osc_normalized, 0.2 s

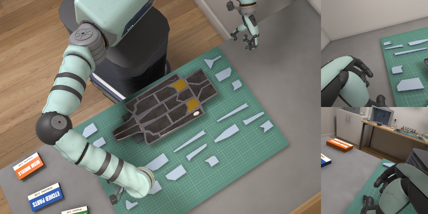R 404 -516 43, -19 -46 -86, -95 31 5, 13, tips 14 21 91, 14 57 92, 6 37 62. L 507 147 112, -4 -49 -87, -100 3 4, 26, tips 13 -12 91, 13 -66 92, 6 -37 62. Base. Camera 584 -419 1016, -17 21 -96, 78 62 0

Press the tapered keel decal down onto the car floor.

[-0.002, 0.001, 0.000, 0.000, 0.000, 0.000, 0.66, 0.000, 0.000, 0.000, 0.000, 0.000, 0.000, 0.000, 0.000, 0.000, 0.062, 0.360, 0.055, -0.009, -0.017, 0.069, 0.34, 0.000, 0.000, 0.000, 0.000, 0.000, 0.000, 0.000, 0.000, 0.000, 0.000, 0.000, 0.000]
